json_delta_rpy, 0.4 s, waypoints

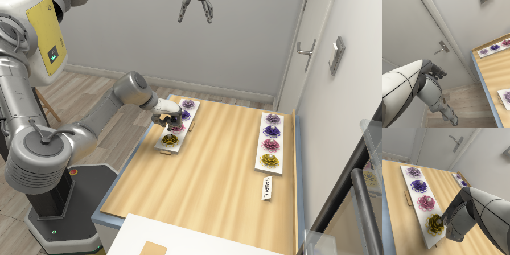R 518 -214 89, 1 1 -100, 96 27 2, 0, tips 23 48 87, 19 52 134, 7 47 80, -11 43 72. L 643 190 336, 0 0 -100, -100 0 0, 104, tips 9 10 133, 25 -112 135, 6 -113 135, -11 -113 131. Base. Camera 524 -952 702, 8 77 -64, 100 -9 1

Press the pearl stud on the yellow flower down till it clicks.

{"right": {"position": {"x": -0.3, "y": -3.7, "z": -6.1}, "rotation": {"roll": 7.4, "pitch": -11.3, "yaw": 6.8}, "thumb": {"thumb_x": 0.2, "thumb_y": 0.0, "thumb_z": 0.3}, "index": {"index_x": -0.5, "index_y": -0.2, "index_z": 0.6}, "middle": {"middle_x": 0.1, "middle_y": -0.5, "middle_z": 0.5}, "ring": {"ring_x": 0.0, "ring_y": 0.0, "ring_z": -0.2}}, "left": {"position": {"x": -0.6, "y": -0.5, "z": 0.4}}, "base": {"forward": 0.0, "left": 0.1, "turn_left": 0.0}}
